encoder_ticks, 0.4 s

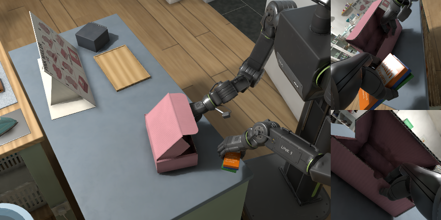R joints 11 6 -39 117 -25 -76 40, 498 -28 917, 37 2 -93, 93 -2 37, 0, tips 13 33 104, 19 44 105, 7 44 105, -8 36 47, -18 35 42. L joints 91 69 -113 139 45 -48 50, 392 164 950, 0 0 -100, -81 59 0, 46, tips 13 -7 105, 18 -66 105, 3 -66 105, -10 -66 102, -23 -63 92. Torso joints 756. Base. Camera 774 888 2089, -14 -65 -75, -96 26 -5
2173,2116,1604,3382,1764,1184,2503,0,13,33,104,19,44,105,7,44,105,-8,36,47,-18,35,42,3086,2835,766,3629,2564,1502,2614,46,13,-7,105,18,-66,105,3,-66,105,-10,-66,102,-23,-63,92,756,0,0,2048

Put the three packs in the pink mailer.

2172,2117,1604,3384,1763,1186,2504,3,13,30,104,19,47,105,5,46,105,-9,36,47,-18,35,42,3087,2835,766,3629,2564,1502,2614,31,13,-26,103,18,-58,105,4,-60,104,-10,-64,101,-24,-62,92,756,0,0,2048
